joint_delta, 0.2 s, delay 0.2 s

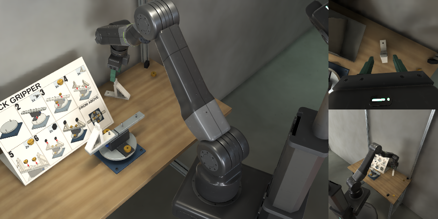R joints 24 52 65 8 54 141, 628 -293 128, 19 4 -98, 20 -98 0, 56. Torso joints 498. Base. Camera -84 702 1131, 31 -63 -71, -90 -44 0

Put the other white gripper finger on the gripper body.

R500526504504472489500 B500500500
